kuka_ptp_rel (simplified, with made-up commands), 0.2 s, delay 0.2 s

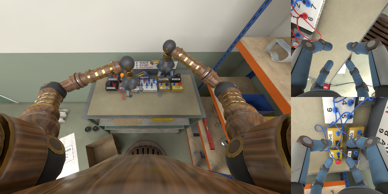R joints 38 58 -78 95 52 -101 94, 731 -163 229, 10 -4 -99, 70 -70 10, 59, tips 0 -39 179, 39 0 179, 0 39 179, -39 0 179. L joints 44 62 -93 119 63 -100 147, 554 100 230, 0 0 -100, -29 -96 0, 58, tips 0 39 179, 38 0 179, 0 -39 179, -38 0 179. Torso joints 573. Base. Head 0 60. Camera 106 -1 920, 50 0 -87, 0 -100 0

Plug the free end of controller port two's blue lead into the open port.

R: PTP_REL {A1 -0.04, A2 0.03, A3 0.04, A4 -0.21, A5 0.05, A6 0.08, A7 -0.13}
R: GRIP(58.5)
L: PTP_REL {A1 6.91, A2 -0.13, A3 -4.45, A4 7.39, A5 -1.34, A6 -0.62, A7 1.34}
L: GRIP(58.3)
